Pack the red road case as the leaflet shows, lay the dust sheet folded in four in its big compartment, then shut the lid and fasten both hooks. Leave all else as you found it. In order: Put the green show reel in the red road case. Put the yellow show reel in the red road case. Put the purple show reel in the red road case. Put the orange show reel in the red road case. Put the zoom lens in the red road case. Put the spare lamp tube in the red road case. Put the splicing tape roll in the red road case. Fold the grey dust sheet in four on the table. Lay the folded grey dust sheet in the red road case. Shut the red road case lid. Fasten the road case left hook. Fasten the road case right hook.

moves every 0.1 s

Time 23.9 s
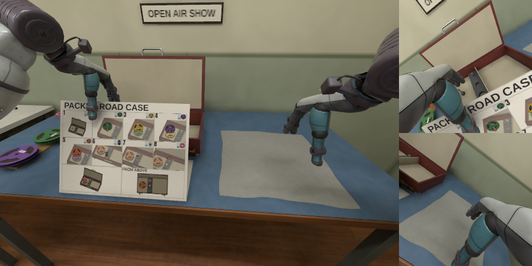C532 R573563342499600500503500600119t521486652i530630654m506630655e661559261 L422550381500600501497501400119t522514652i530370654m506370654e355561286 E501531

hold
R500498500 L500498500
R500494500e498501502 L500494500e503500502
R500488500e496499503 L500488499e506497503
R500483500e495494502 L500483499e507492502
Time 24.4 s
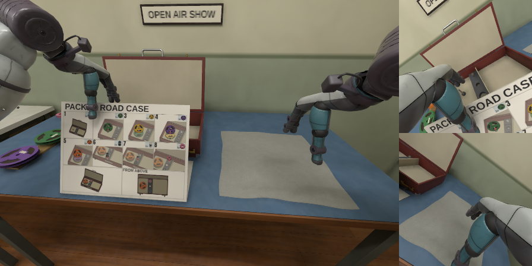C532 R573563343499600500502500600119t521486652i530630654m506630655e660561262 L422550381500600501497501400119t522514652i530370654m506370654e357562287 E501531

R500479499e495488501 L500478499e506486502
R500475499e495485503 L500474500e507483503
R500471500e494484505 L500470500e508482505
R500471500e494483504 L501472500e507481504
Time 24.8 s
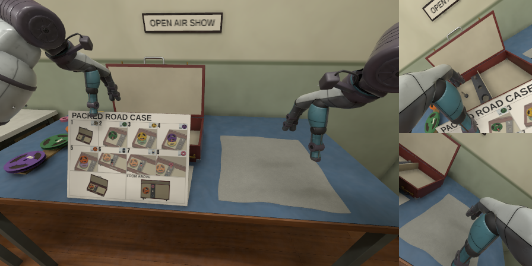C532 R573562345499600500503500600119t521486652i530630654m506630655e658564266 L422548384501600501497501400119t522514652i530370654m506370654e360565291 E501531

R499474500501500500500e495482503 L500474500501500500500e505480501
R500478500e497483500 L500478500e503481500
R500480500e498483500 L500480500e503482500
R500481500e497484500 L500481500e504483501
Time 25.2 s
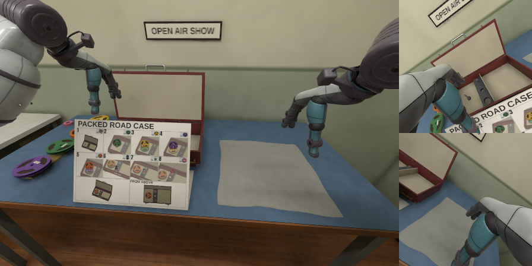C532 R573561347499600501503499600119t521486652i530630654m506630655e656566269 L422548386501600501497501400119t522514652i530370654m506370654e361566294 E501531

R500479500e497483501 L500479500e504482501
R500478500e497482501 L500478500e504481501
R500479500e497482501 L500479500e503481500
R500480500e497483500 L500480500e503481500
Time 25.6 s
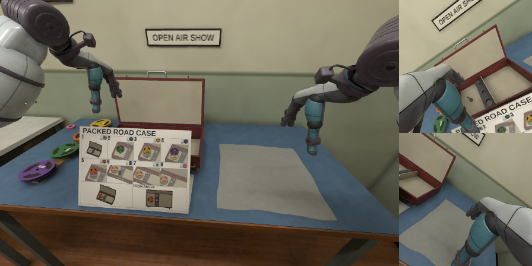C532 R573561349499600501503499600119t521486652i530630654m506630655e655568271 L422547388501600501497501400119t522514652i530370654m506370654e363567296 E501531

R500479500e497482500 L500478500e504481500
R500477500e497480500 L500476500e504480500
R500477500e497479500 L500476500e504479500
R500478500e497480499 L500479500e503480499
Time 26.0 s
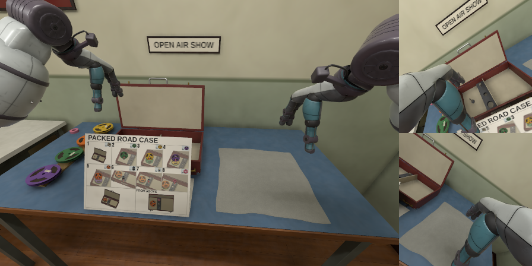C532 R573561352499600501503499600119t521486652i530630654m506630655e654569273 L422547390501600501497502400119t522514652i530370654m506370654e364569298 E501531

R500478500e497480498 L500479500e503479498
R500477500e497479498 L500478500e504478498
R500478499e497479497 L500477500e504478498
R500478499e497479497 L500478500e504479498
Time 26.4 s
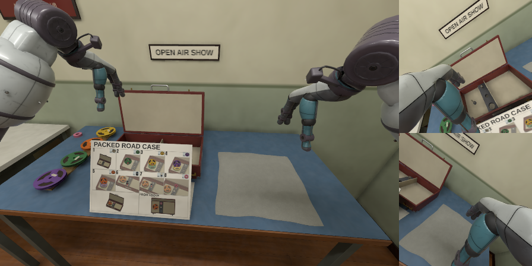C532 R573562355499600501503499600119t521486652i530630654m506630655e653571276 L422549394501600502497502400119t522514652i530370654m506370654e366570301 E501531

R500480500e497481497 L501481500e505481497
R500484501e496483495 L501485500e505483496
R500491501e497486493 L500491501e504486494
R500497501499500500500e497494495 L499497501499500500500e504493496
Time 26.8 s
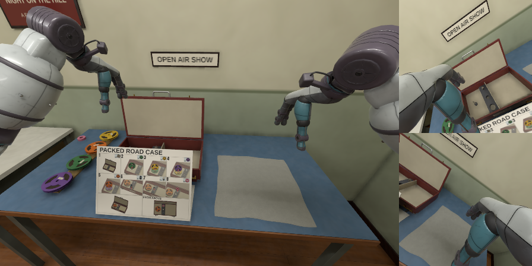C532 R573566360499600501503499600119t521486652i530630654m506630655e652575279 L422553398501600501497501400119t522514652i530370654m506370654e368574304 E501531

R500502500e497501499 L500503501e504500499
Le502502501
R500499501
hold
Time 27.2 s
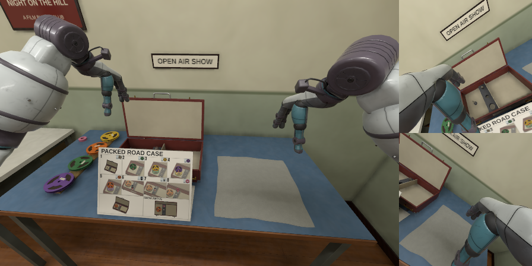C532 R573568361499600499502501600119t521486652i530630654m506630655e651577279 L422556400501600500497500400119t522514652i530370654m506370654e369576304 E501531

hold
E507501
E529503
E562505
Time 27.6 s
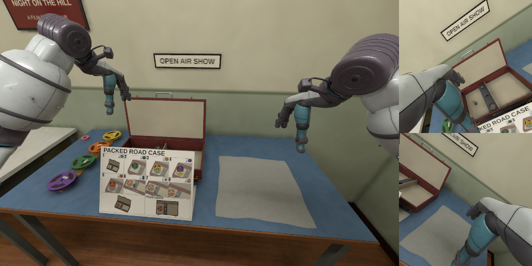C532 R577568359499600500505500600119t521486652i530630654m506630655e653577275 L427555402501600501495501400119t522514652i530370654m506370654e371575308 E503532

E593508
E609509
E605509
E579507
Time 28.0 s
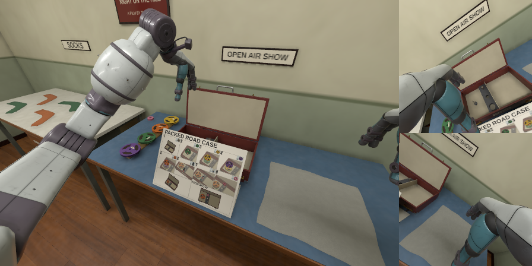C534 R620567320499600500543500590119t521486652i530630654m506630655e658576213 L499555417501600500456501410119t522514652i530370654m506370654e411575353 E525534

hold
hold
hold
hold
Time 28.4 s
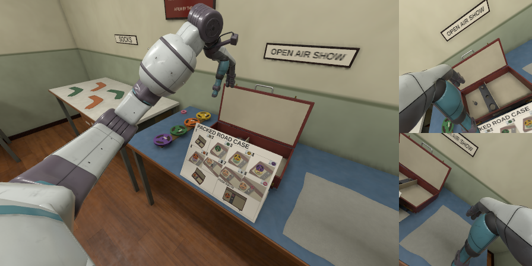C535 R633567300499600500557500582119t521486652i530630654m506630655e653576189 L528554416501600500443501418119t522514652i530370654m506370654e431574365 E535534

hold
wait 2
B501501500
B503504500
B507508499
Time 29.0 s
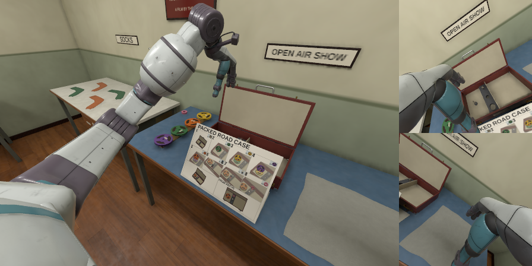C534 R633567300499600501557500582119t521486652i530630654m506630655e653576189 L529554416501600500443501418119t522514652i530370654m506370654e431574366 E535534

B511512498
B515516498
B518521498
B521524497
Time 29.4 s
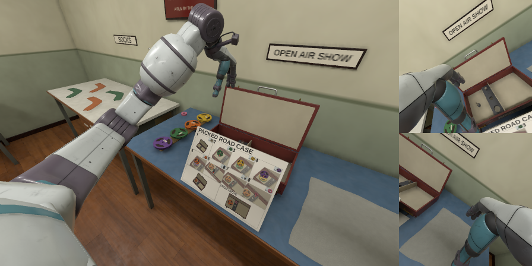C535 R633567300499600500557500582119t521486652i530630654m506630655e653576188 L529554416501600500443501418119t522514652i530370654m506370654e432574364 E535534

B524528496
L499500501 B527531496
B529533496
B531535496
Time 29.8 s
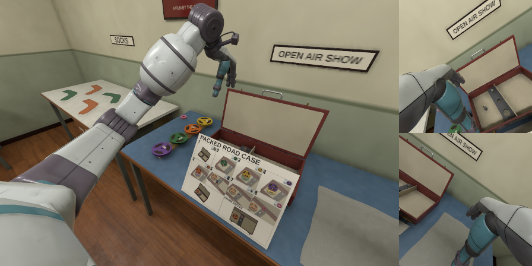C535 R633567300499600500557500582119t521486652i530630654m506630655e654576187 L529554416501600500443501418119t522514652i530370654m506370654e432574363 E535534

B533537496
B534539496
B535540495
B536541495
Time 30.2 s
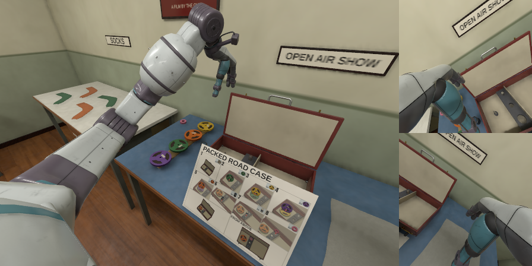C535 R633567300499600500557500582119t521486652i530630654m506630655e654576186 L529554416501600500443501418119t522514652i530370654m506370654e432574363 E535534

B536541495
B535540496
B535539495
B534538495
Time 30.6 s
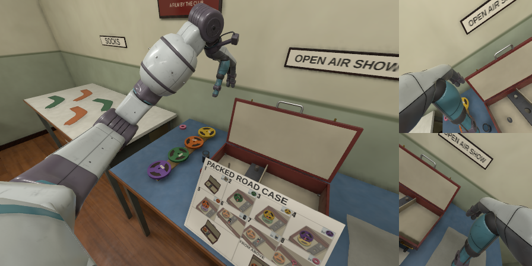C535 R633567300499600500557500582119t521486652i530630654m506630655e654576186 L529554415501600500443501418119t522514652i530370654m506370654e432574363 E535534

B532537495
B529534496
B527532497
B525529497
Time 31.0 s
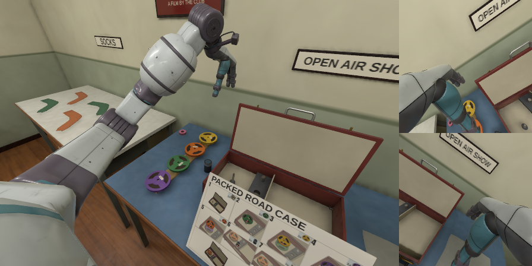C535 R633567300499600500557500582119t521486652i530630654m506630655e654576187 L529554415501600500443500418119t522514652i530370654m506370654e432574363 E535534

B523525497
B519521497
B516518498
B512514498
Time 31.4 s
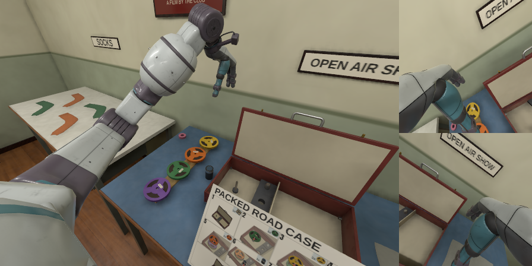C535 R633567300499600500557500582119t521486652i530630654m506630655e653576187 L529554415501600500443500418119t522514652i530370654m506370654e432574364 E535534

B508510499
B504505500
hold
hold
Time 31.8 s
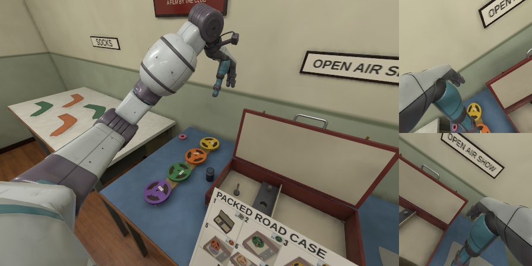C535 R633567300499600500557500582119t521486652i530630654m506630655e653576189 L529554415501600500443501418119t522514652i530370654m506370654e432574365 E535534

hold
hold
hold
hold
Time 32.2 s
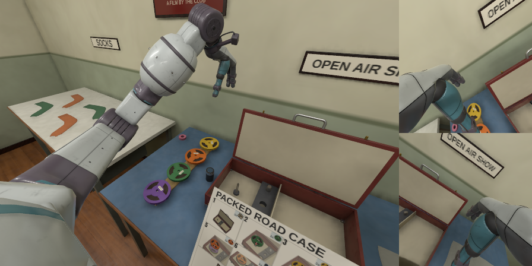C535 R633567300499600500557500582119t521486652i530630654m506630655e653576189 L529554415501600500443501418119t522514652i530370654m506370654e432574366 E535534

hold
hold
hold
E495508
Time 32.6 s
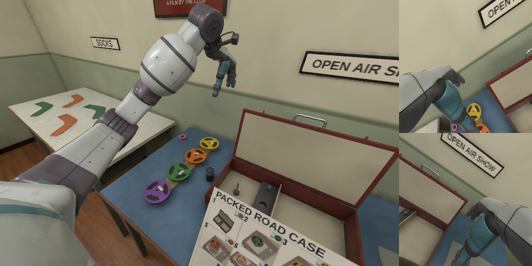C535 R633567300499600500557500582119t521486652i530630654m506630655e653576189 L529554416501600500443501418119t522514652i530370654m506370654e431574366 E535534

E480530
E464556
E454571
E460562
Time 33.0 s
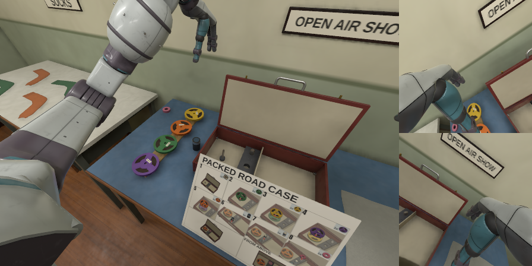C547 R623563319499600500546500589119t521486652i530630654m506630655e658572211 L504550419501600500454501411119t522514652i530370654m506370654e414571357 E527546

hold
hold
hold
hold
hold
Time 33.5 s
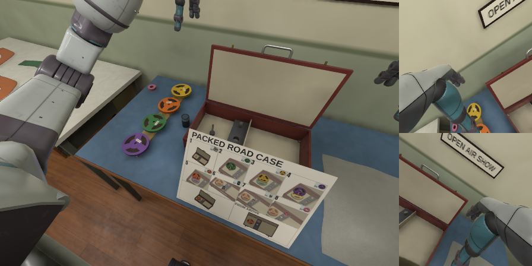C552 R617562327499600500540500592119t521486652i530630654m506630655e659570222 L492549420501600500460501408119t522514652i530370654m506370654e406569352 E523552

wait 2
Lt500501500i500498499
Lt500509496i500489495m500494497
Lt498518491i500480488m500486491
Lt503527482i500475482m500475483
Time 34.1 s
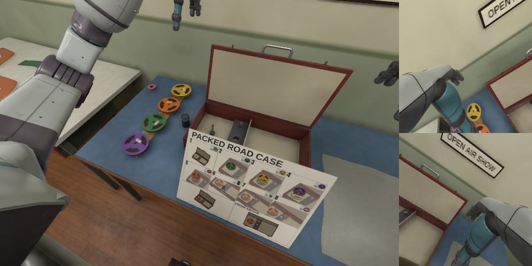C552 R617562327499600500540500592119t521486652i530630654m506630655e659570222 L492549420501600500460501408119t521526647i530357646m506361649e406569352 E523552

Lt500522483i500479483m500475481
Lt497514487i500490490m500484486
Lt498509491i500495493m500493492
Li500498497
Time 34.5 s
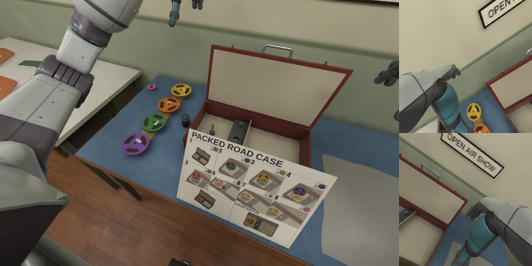C552 R617562327499600500540500592119t521486652i530630654m506630655e659570222 L492549420501600500460501408119t520544631i530342632m506340632e406569352 E523552

Lt501501499
L496505498500502500500t501493507i500504504m500503503
L488516492500506500500t500488510i500508508m500507507
L479529487500509500500i500511510m500510510
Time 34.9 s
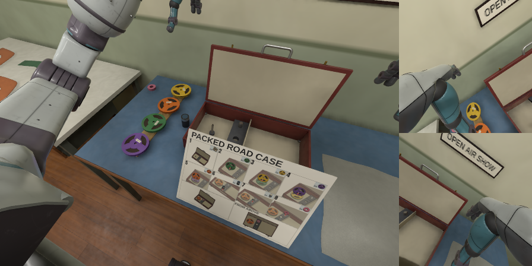C552 R617562327499600500540500592119t521486652i530630654m506630655e658570222 L489553418500600500455501411119t521536638i530346636m506344636e403571350 E523552

L475540484500512500500t500490506i500511510m500511510
L475547485500514499500t500491506i500512509m500511509
L477551486500515499500i500507504m500506504
L478552486499515499500i500505503m500505504
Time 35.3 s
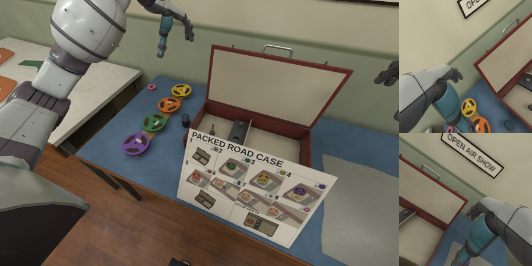C552 R617562327499600500540500592119t521486652i530630654m506630655e659571222 L480572412501600501438502421119t521526645i530358646m506356646e387580339 E523552

L478551485499515500500t500502500i500502501m500501500
L477551486499516500500t500501499i500508504m500504501
L475550486500516499500t500507495i500501500m500502501
L473549486500516499500t500502498i500499500
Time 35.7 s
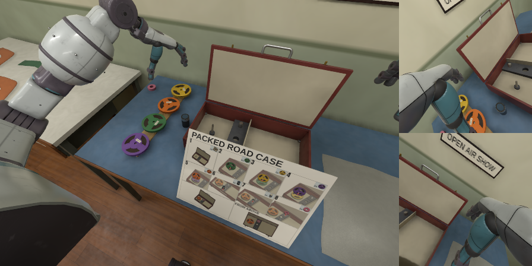C552 R617562327499600500540500592119t521486652i530630654m506630655e659571222 L470593407501600501422502437119t521529643i530362648m506359647e373586325 E523552

L470547486500515499500t500498501
L469547486499515500500t500489504i500503501m500501500
L470547486499514500500t500499500i499500500m500500501
L472547486499514500500t500499500i500501500m500499500
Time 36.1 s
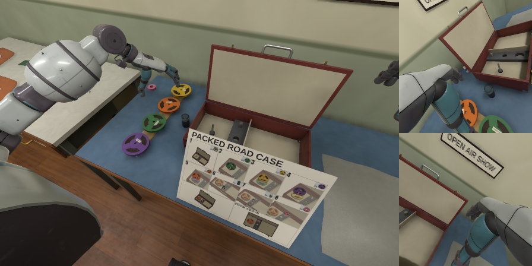C552 R617562327499600500540500592119t521486652i530630654m506630655e659571222 L458612401502600501411502455119t521524645i530361648m506359648e361586312 E523552

L472548486500513500500t500495502i500504501m500502500
L472548486500512500500t500500501i500499500m500501500
L473548487499510500500t500498501i500501501m500502501
L476546488499509500500t500504498i500496499m500499500
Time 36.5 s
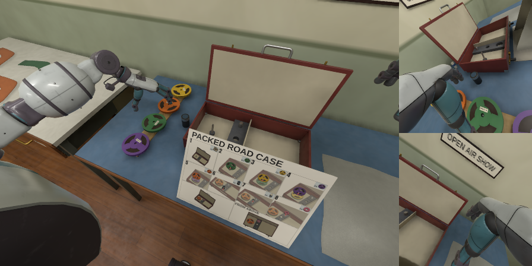C552 R617562327499600500540500592119t521486652i530630654m506630655e659571222 L447631396502600501405503470119t521523646i530362648m506360648e354586302 E523552

L482540490500507500500t500502499m500499500
L488529494500504500500
L494515497
hold
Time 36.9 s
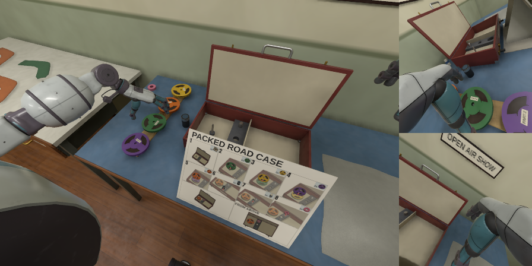C552 R617562327499600500540500592119t521486652i530630654m506630655e659570222 L442641393503600501403503475119t521525645i530360647m506359648e353589297 E523552

L500499500500500501500
hold
L501503500
L502514499
